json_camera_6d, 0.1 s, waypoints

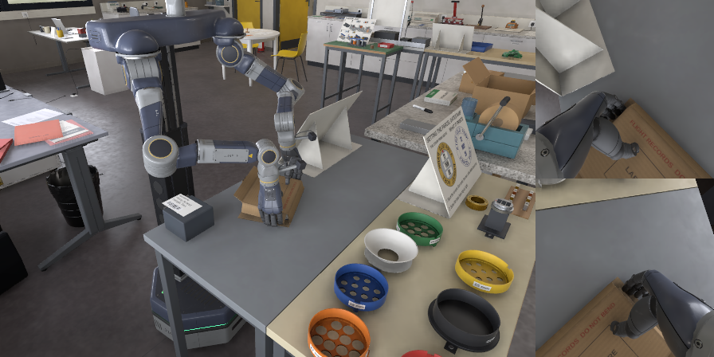R 36 109 1192, 12 40 91, 0 91 -41, 60, tips 15 9 124, 21 84 126, 4 84 125, -12 86 121, -28 88 110. L 93 11 1349, -15 99 3, -45 -4 -89, 65, tips 15 -8 125, 20 -89 125, 3 -87 126, -13 -86 122, -27 -85 110. Base. Camera 730, 1 -86 -50
{"right": {"position": [0.036, 0.109, 1.192], "rotation": [0.992, -0.047, -0.113, -0.003, 0.913, -0.407], "gripper": 0.060, "thumb": [0.015, 0.009, 0.124], "index": [0.021, 0.084, 0.126], "middle": [0.004, 0.084, 0.125], "ring": [-0.012, 0.086, 0.121], "little": [-0.028, 0.088, 0.110]}, "left": {"position": [0.093, 0.011, 1.349], "rotation": [0.879, 0.149, -0.453, -0.451, -0.044, -0.891], "gripper": 0.065, "thumb": [0.015, -0.008, 0.125], "index": [0.020, -0.089, 0.125], "middle": [0.003, -0.087, 0.126], "ring": [-0.013, -0.086, 0.122], "little": [-0.027, -0.085, 0.110]}, "base": [0.000, 0.000, 0.000]}

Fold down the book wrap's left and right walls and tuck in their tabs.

{"right": {"position": [0.036, 0.109, 1.196], "rotation": [0.993, -0.051, -0.110, 0.003, 0.917, -0.399], "gripper": 0.059, "thumb": [0.015, 0.009, 0.125], "index": [0.022, 0.081, 0.126], "middle": [0.003, 0.086, 0.125], "ring": [-0.012, 0.086, 0.122], "little": [-0.028, 0.088, 0.110]}, "left": {"position": [0.094, 0.019, 1.339], "rotation": [0.876, 0.149, -0.459, -0.455, -0.066, -0.888], "gripper": 0.049, "thumb": [0.014, -0.008, 0.124], "index": [0.022, -0.081, 0.125], "middle": [0.004, -0.084, 0.126], "ring": [-0.013, -0.086, 0.122], "little": [-0.028, -0.088, 0.109]}, "base": [0.001, 0.000, 0.000]}
